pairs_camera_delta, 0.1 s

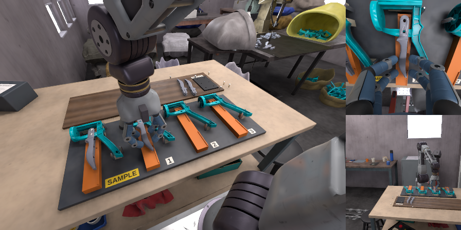R -76 58 387, 0 73 68, 90 -29 32, 22, tips 18 -19 146, 18 19 147, -18 19 146, -18 -19 147. Base. Head -22 42. Camera 359, 0 -74 -68

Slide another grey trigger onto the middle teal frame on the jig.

position x=+6 y=-31 z=-3 rotation rx=+0.0 ry=+0.4 rz=+0.3 grip=-1 thumb thumb_x=+0 thumb_y=-1 thumb_z=+0 index index_x=+0 index_y=+0 index_z=+0 middle middle_x=+0 middle_y=+0 middle_z=+0 ring ring_x=+0 ring_y=+1 ring_z=+0 | base forward=+0 left=+0 turn_left=+0.0
